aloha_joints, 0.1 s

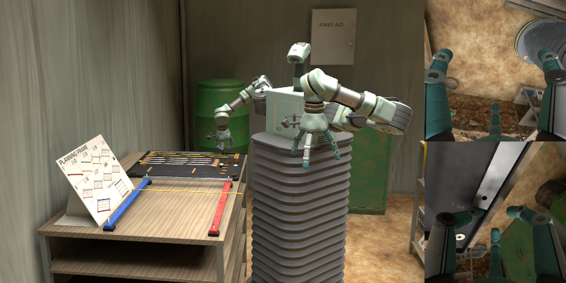R joints 78 133 -116 110 -134 73 -81, -46 -676 30, -22 -23 -95, -65 -69 32, 44, tips 0 -30 146, 26 15 147, -26 15 146. L joints 119 72 -91 107 -132 147 -110, 383 416 327, 0 0 -100, 0 -100 0, 142, tips 0 82 147, 71 -41 147, -71 -41 147. Torso joints 357. Base. Camera 1401 1357 743, -54 -80 -26, -83 56 -2
[2.076, 1.249, -1.588, 1.869, -2.303, 2.567, -1.928, 1.00, 0.000, 0.082, 0.147, 0.071, -0.041, 0.147, -0.071, -0.041, 0.147, 1.357, 2.329, -2.020, 1.917, -2.339, 1.277, -1.413, 0.31, 0.000, -0.030, 0.146, 0.026, 0.015, 0.147, -0.026, 0.015, 0.146, 0.357, 0.000, 0.000, 0.000]

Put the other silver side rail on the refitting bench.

[2.080, 1.247, -1.590, 1.866, -2.305, 2.571, -1.932, 1.00, 0.000, 0.082, 0.147, 0.071, -0.041, 0.147, -0.071, -0.041, 0.147, 1.364, 2.319, -2.011, 1.917, -2.344, 1.298, -1.415, 0.31, 0.000, -0.030, 0.146, 0.026, 0.015, 0.147, -0.026, 0.015, 0.146, 0.356, 0.000, 0.000, 0.000]
